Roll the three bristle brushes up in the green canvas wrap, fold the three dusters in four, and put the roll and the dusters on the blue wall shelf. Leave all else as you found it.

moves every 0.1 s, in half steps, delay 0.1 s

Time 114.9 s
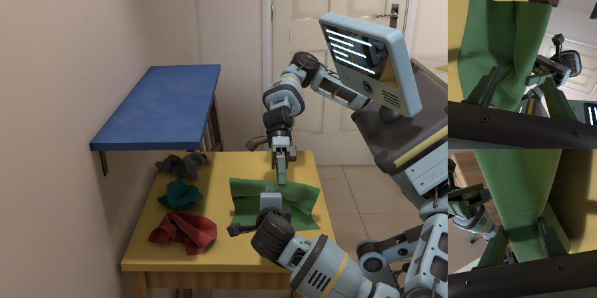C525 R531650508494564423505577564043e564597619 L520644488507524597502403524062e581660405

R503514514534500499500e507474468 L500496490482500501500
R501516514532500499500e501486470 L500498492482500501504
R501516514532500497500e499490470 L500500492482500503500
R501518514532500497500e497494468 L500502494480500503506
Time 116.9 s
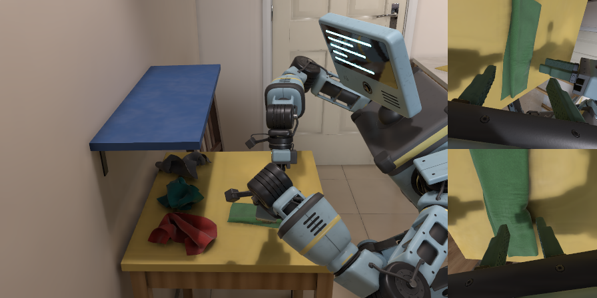C525 R532660520498596472507528596042e560600607 L521647486509571570527431567079e570648410

R501488514492500500500e497516530 L504508510483524521503
R501488516492500500500e499514532 L504508510485524521500
R501486516492500500504e499516532 L504508510485524519503
R503488516492500500500 L502510510483522519500
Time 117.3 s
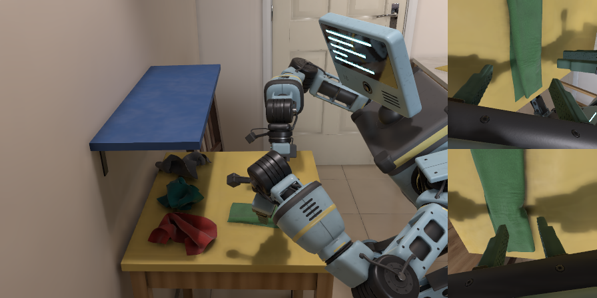C525 R532657523497594466507534594046e560603614 L522649488509580559549444567085e566647413

R503490518492500500500 L502510510483522521503
R501488520492500500500 L502508510485524521500
R501488520492500500504 L502508510485524519500
R501488520492500500500 L502510512485524519500
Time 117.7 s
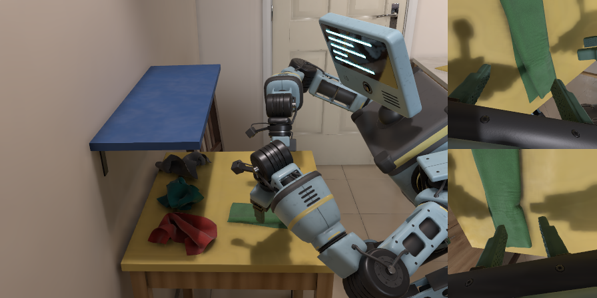C525 R533655527497592461507539592050e561605621 L523651490506588548567461563088e563645417

R501488522490500500503 L502510512485524517504
R503488522488500500500 L502510512484526513500e488482510
R503490522488500500500 L504512512484528511500e490472508
R501490524488500500500 L504512512484530509500e488472512
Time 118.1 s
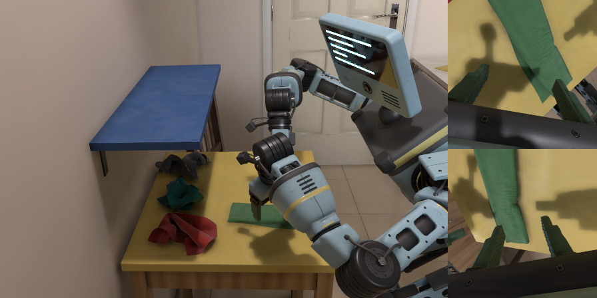C525 R533652532497589454507547588053e563607629 L523653493505593537582475552092e560642419

R501490526488500500504 L504512512484530507503e488472512
R501490528488500500500 L504514512486530507500e490472510
R501490530486500503500 L505516514486530509500e490472512
R503490532486500503500 L505516514484530509500e489472516
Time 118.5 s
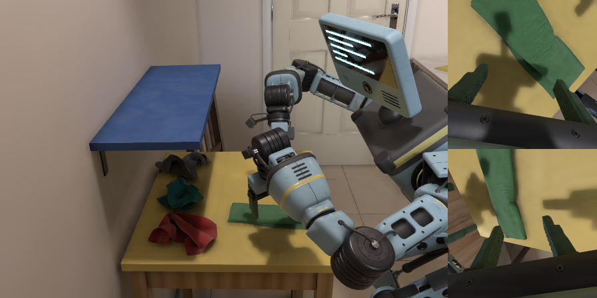C525 R533650538496584445506555583057e567610638 L524656496506597525593485534095e558636422

R503490534488500500505 L503516514484530509500e489476516
R501490534488500500500 L503518514484530507500e487480521
R501490536488500500500 L503518516484530507504e487482521
R504490538486500501500 L503518516484530509500e489476520
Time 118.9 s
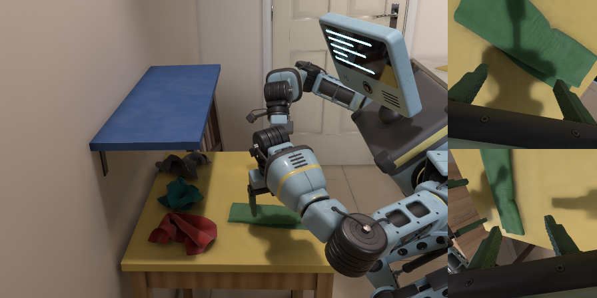C525 R534648545495578438506562578062e572614647 L525660499505599513599493513097e555631427

R502490538486500501503 L503518516486528509500e491474518
R501492534488500500500 L503516514488526506500e491482518
R501496528492500500500 L502516512488522504500e491494516
R501494520494500500500 L500510508492516504500
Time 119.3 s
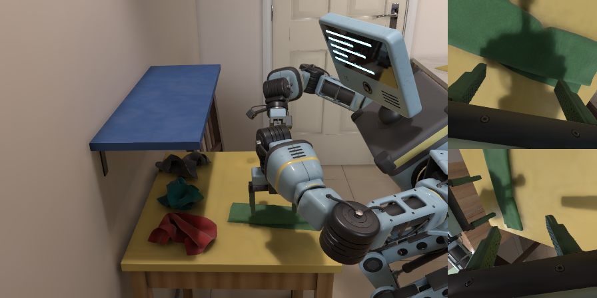C525 R534646552494572431506569572065e577619655 L526664502501600502600499494099e553627431

R503496514496498500500 L500506506494510502500
R502500508
L500502502500502500500
R500500500
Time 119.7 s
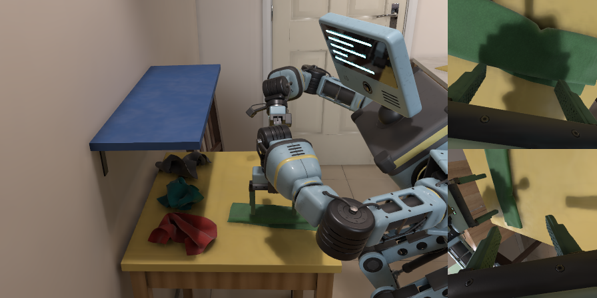C525 R535646554495571430505571571065e578620657 L526665502500600500599500490099e552627432

hold
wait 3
R500502500
hold
hold
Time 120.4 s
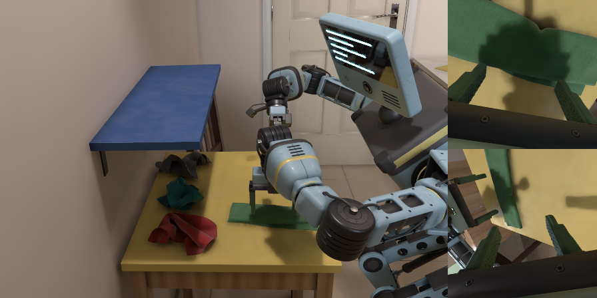C525 R535646554495571430505570571065e578620657 L526665503500600500599500489099e552628432

hold
L500502500
L500506500
L500510502
L500510502
L500510502
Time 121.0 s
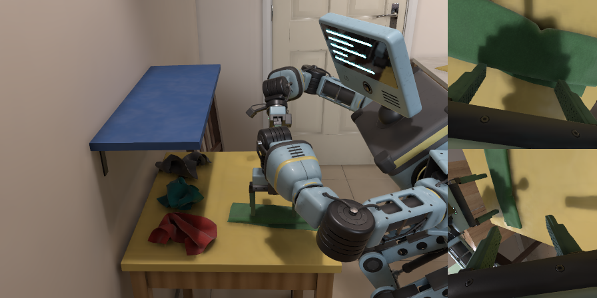C525 R535646554495571430505570571065e578620657 L526666503500600500599500489099e552628432

L500510502
L500512502
L500512502
L500510500
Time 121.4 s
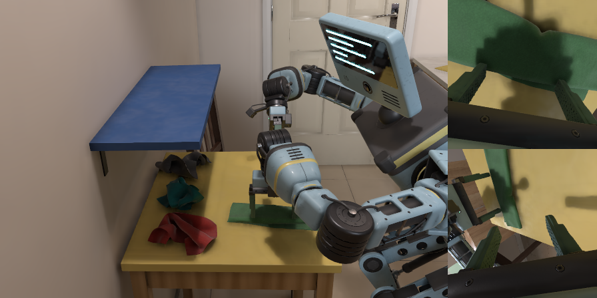C525 R535646554495571430505570571065e578620657 L526669503500600500599500489099e552630432

L500510500
L500510502
L500500500
hold
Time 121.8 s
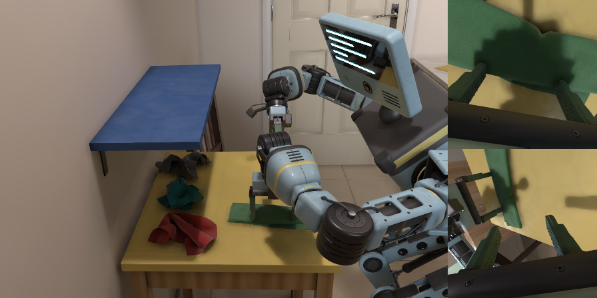C525 R535646554495571430505570571065e578620657 L526670503501600500599499489099e552630432

hold
hold
hold
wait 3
L500502500
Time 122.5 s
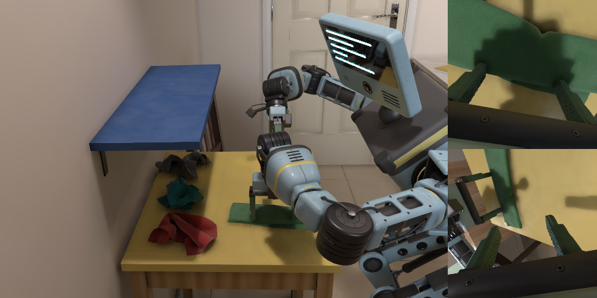C525 R535646554495571430505570571065e578620657 L526670503501600500599499489099e552630432

L500504504
L500504510
L501504516
L501504520
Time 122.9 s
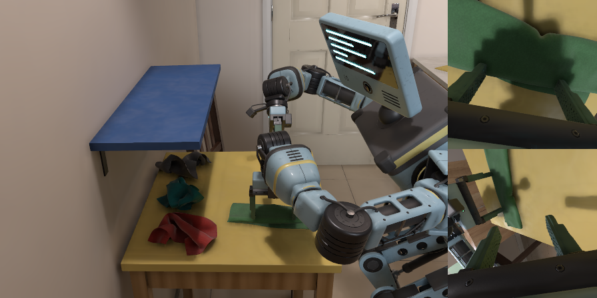C525 R535646554495571430505570571065e578620657 L526670505501600500599499489099e551630433

L503504524500500502500
L503504524
L503504524
L501504526
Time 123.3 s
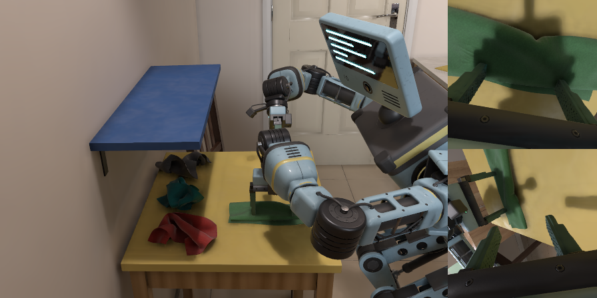C525 R535646554495571430505570571065e578620657 L526670509501600500599499489099e550630436

L501504526
L501504524
L503504524
L503504524
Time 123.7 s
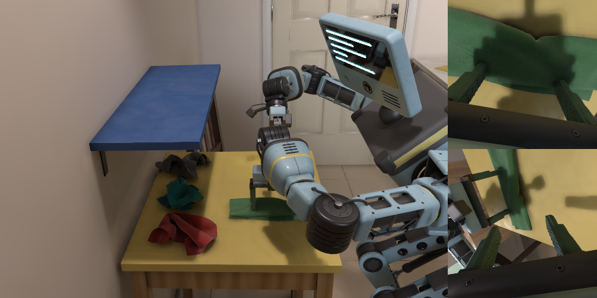C525 R535646554495571430505570571065e578620657 L527670514501600500599499489099e548630441

L503504524
L501504520
L501504516
L500504512
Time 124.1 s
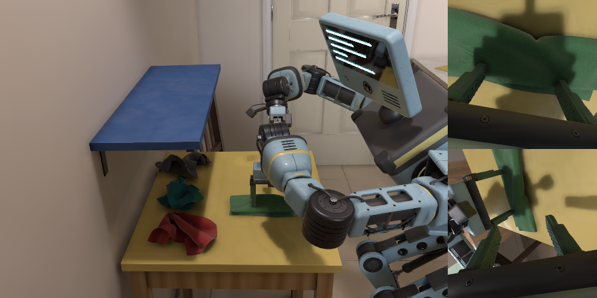C525 R535646554495571430505570571065e578620657 L527670518501600500599500489099e546630445

L500504508
hold
hold
hold
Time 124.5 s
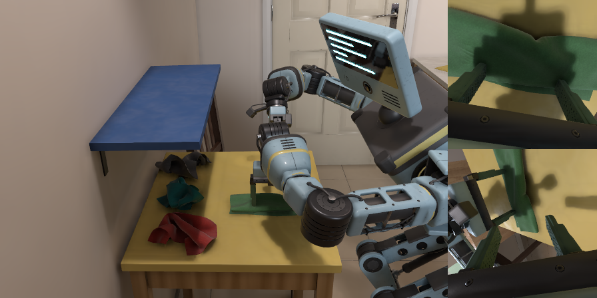C525 R535646554495571430505570571065e578620657 L527670519500600500599500489099e546630446

L500484500500496502497
L500468502500490502508e502470502
L500466502500482502500e504466500
L500476502500476500497
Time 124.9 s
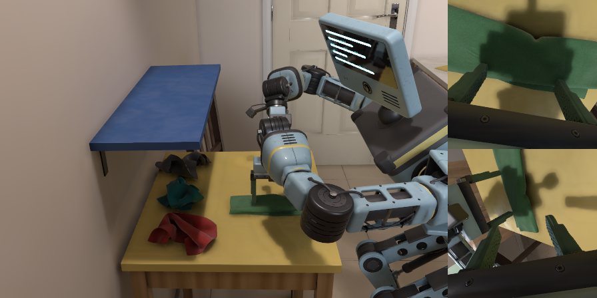C525 R535646554495571430505570571065e578620657 L527665520499600500600501494097e546627446

L500486502500472500500
L498492502500468500500
L498494500500466500497
L498496500502466500500
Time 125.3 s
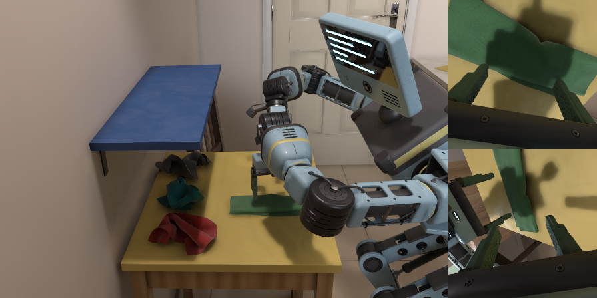C525 R535646554495571430505570571065e579620657 L527662520500600500598501519090e546624447

L498496502502466500497
L498498502500466500500
L500498502500468500497
L500498502500468500500e502488500
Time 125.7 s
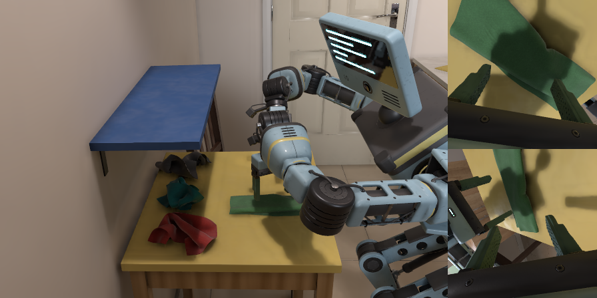C525 R535646554495571430505570571065e579620657 L527662520500600500590500543084e546623447

L498498500500466500497
L498498500500466500500
L498500502502466500497
L498500502502468502500
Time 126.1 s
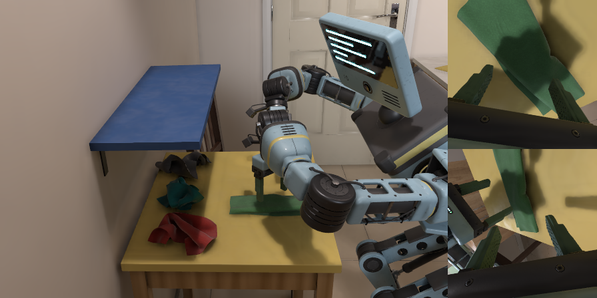C525 R535646554495571430505570571065e578620657 L527661521500600500579500562078e546622447

L498502502500468500497
L498502502500466500500
L500502502500466500497
L500502500500468500500
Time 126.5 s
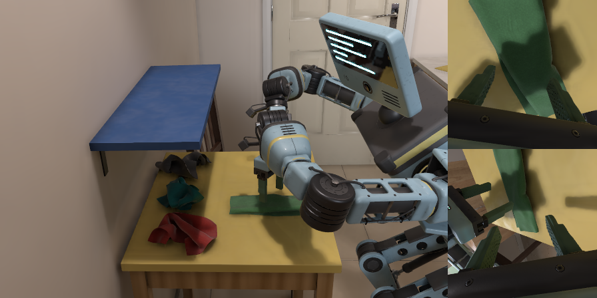C525 R535646554495571430505570571065e579620657 L526662521499600500561500579072e546621448

L498504500502468500497
L498504502502466500500
L498506502500466500500e502490500
L500506502500466500497
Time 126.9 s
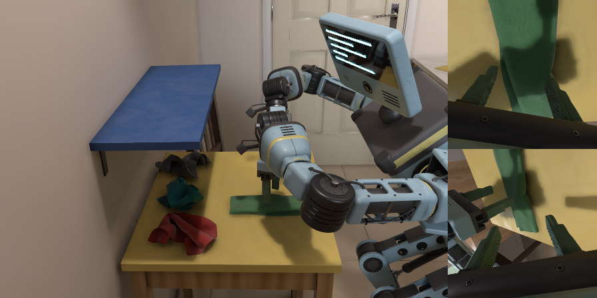C525 R535646554495571430505570571065e579620657 L526663521500600500537500593069e546621448

L500506500500468500500
L498508500500468500500
L498508500500470500500
L500506502500476500500
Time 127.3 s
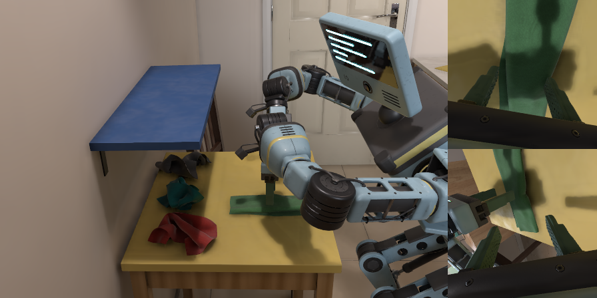C525 R535646554495571430505570571065e579620657 L526664521500600500513500599066e546621448

L500504500500482500500
L500504500500488500497
hold
hold
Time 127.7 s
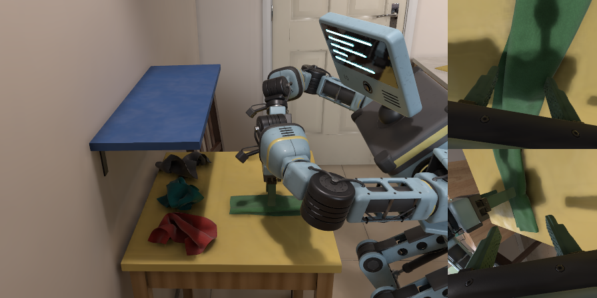C525 R535646554495571430505570571065e579620657 L526665522500600499504501600063e546621448

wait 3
L500502500
L500506500
L500510500
L498512500
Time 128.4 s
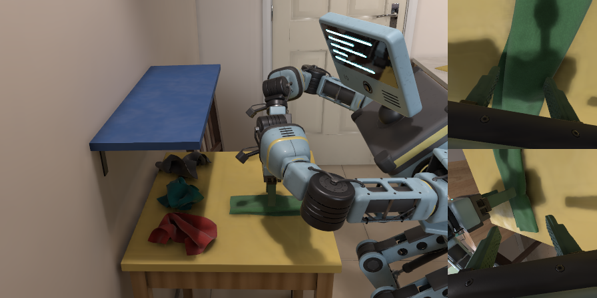C525 R535646554495571430505570571065e579620657 L526666522500600500504501600063e546621448

L500512500
L500512500
L500512500
L500510500
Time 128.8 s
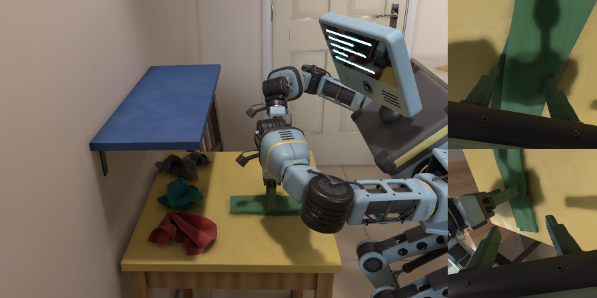C525 R535646554495571430505570571065e579620657 L526668522500600500504501600063e546623448

L500510500
L500512500
L500512500
L500512500
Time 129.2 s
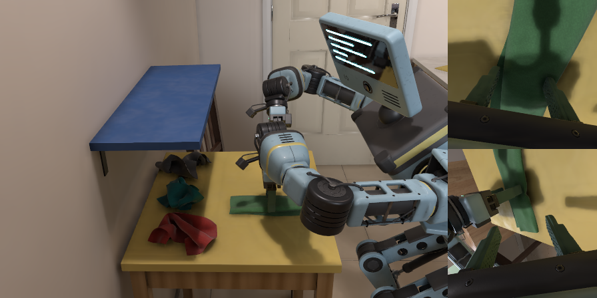C525 R535646554495571430505570571065e579620657 L526671522500600500504500600063e546624448

L500512500
L500510500
L500508500
hold
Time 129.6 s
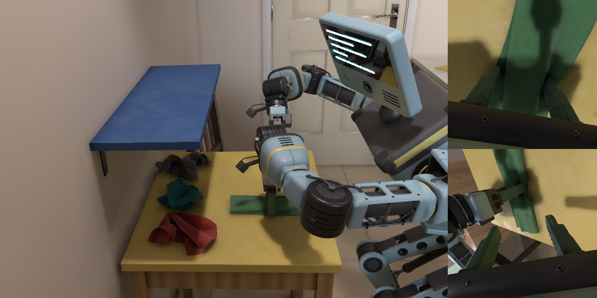C525 R535646554495571430505570571065e579620657 L526673522500600500504500600063e546625447

L500500500
L500500500500500500500
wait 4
L500500500500500500497
hold
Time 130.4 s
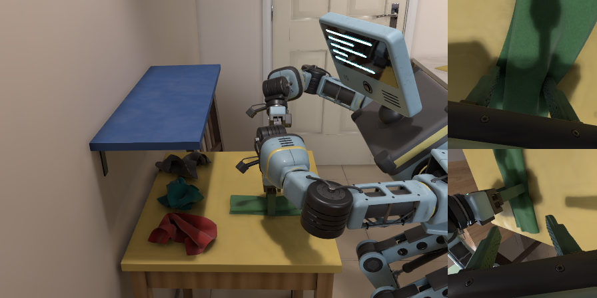C525 R535646554495571430505570571065e579620657 L526673522500600500504500600063e546625447

L500500502500500500497
hold
L500500502500500500497
hold
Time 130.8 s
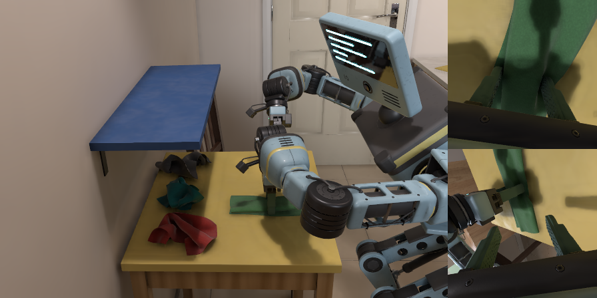C525 R535646554495571430505570571065e579620657 L526673522500600500504500600054e546625447

L500500500498500500497
hold
L500500500500500500497
hold
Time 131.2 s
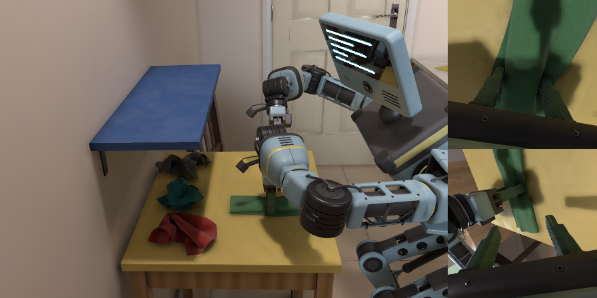C525 R535646554495571430505570571065e579620657 L526673522500600499504501600049e546625448

L500500500500500500497
hold
L500500500500500500497
hold
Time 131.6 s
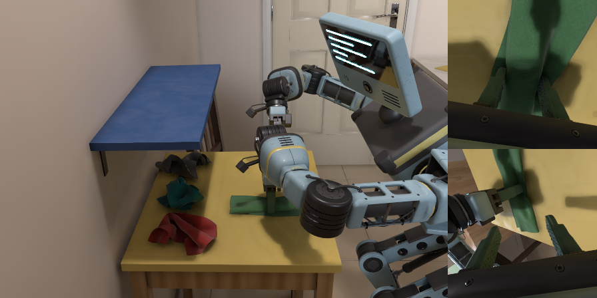C525 R535646554495571430505570571065e579620657 L526673522500600500504500600046e546625448

L500500500500500500497
hold
hold
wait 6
R500500498498500500500 L500498498506500500500
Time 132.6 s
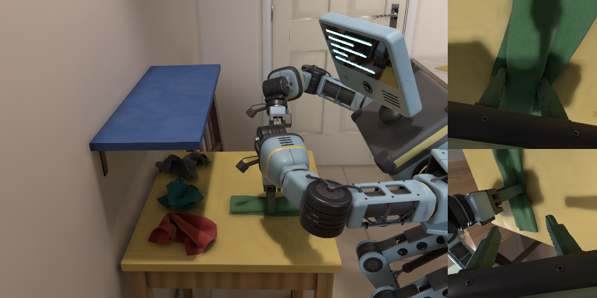C525 R535646554495571430505570571065e579620657 L526673522500600500504500600044e546625448

R500500498496500500500 L500496498512500500500
R502498496494500500500 L500494496518500499500
R502498494490500500500 L500490496522500499500
R500498492488500500500 L500488496526500499500
